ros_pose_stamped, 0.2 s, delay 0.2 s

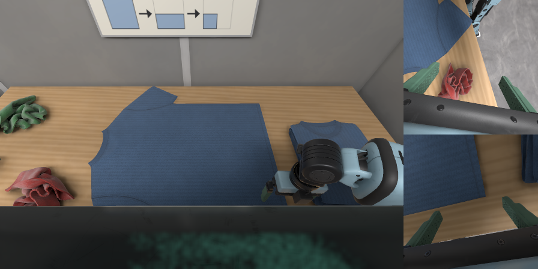R 289 -243 882, 0 1 -100, -3 -100 -1, 110. L 247 464 1092, -19 -33 -93, -87 50 0, 110. Base. Head 0 52. Camera 93 0 1431, 62 0 -79, 0 -100 0
right_pose: {position: {x: 0.2892, y: -0.2425, z: 0.8821}, orientation: {x: -1.000, y: 0.013, z: 0.002, w: 0.006}}
right_gripper: {position: 0.1100}
left_pose: {position: {x: 0.2471, y: 0.4639, z: 1.0920}, orientation: {x: 0.491, y: -0.850, z: 0.097, w: 0.165}}
left_gripper: {position: 0.1100}
base: {forward: 0.0000, left: 0.0000, turn_left: 0.000}
head: {pan: -0.001, tilt: 0.908}

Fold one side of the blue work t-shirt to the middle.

right_pose: {position: {x: 0.2878, y: -0.2368, z: 0.8796}, orientation: {x: -1.000, y: 0.005, z: -0.001, w: 0.005}}
left_pose: {position: {x: 0.2471, y: 0.4640, z: 1.0921}, orientation: {x: 0.491, y: -0.850, z: 0.097, w: 0.165}}
base: {forward: 0.0001, left: 0.0001, turn_left: 0.000}
